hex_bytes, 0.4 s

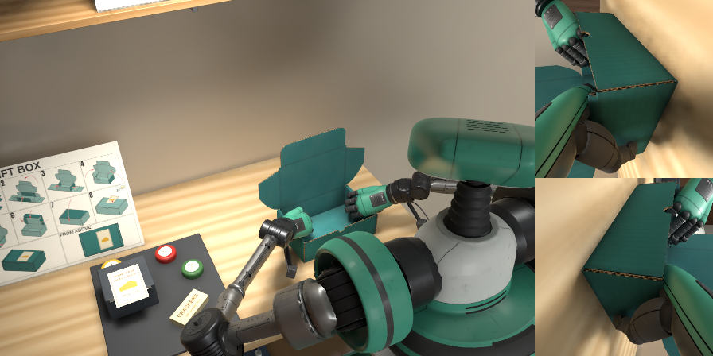R 221 1028 1158, -29 70 65, -91 0 -40, 4, tips 14 38 124, 20 57 123, 5 58 124, -12 58 121, -28 59 110. L 22 1016 1067, -32 68 66, -91 -2 -42, 21, tips 15 -30 123, 21 -69 125, 4 -64 124, -12 -63 121, -27 -65 109. Base. Camera 1912, -2 61 79, 100 4 0

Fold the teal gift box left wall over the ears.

800800800800800800FFF8008008008008008008008008008008008008008008008048238108267FB7D5FB680E7D17F480083C7EF7FE8327F780080C8007FF80D800800800800
